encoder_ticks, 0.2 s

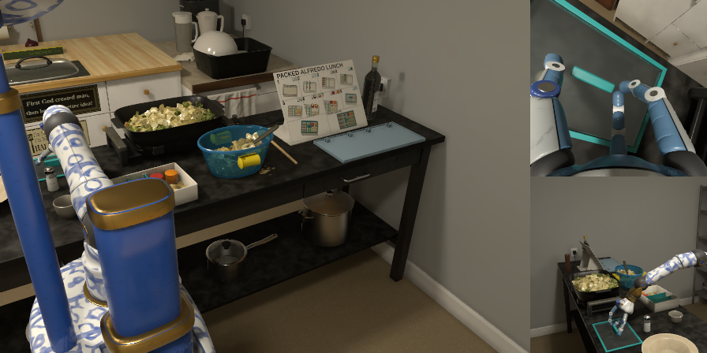R joints -3 65 -14 51 24 27 76, 841 -38 865, 62 -2 -79, -4 -100 0, 56, tips 0 -88 145, 8 5 147, -9 5 147. Torso joints 496. Base. Camera -855 180 1690, 73 -47 -50, -53 -85 2
2012,2787,1884,2633,2320,2360,2912,56,0,-88,145,8,5,147,-9,5,147,496,0,0,2048

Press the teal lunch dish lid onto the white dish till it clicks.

2010,2791,1883,2629,2320,2357,2914,56,0,-88,145,9,5,146,-9,5,147,496,0,0,2048
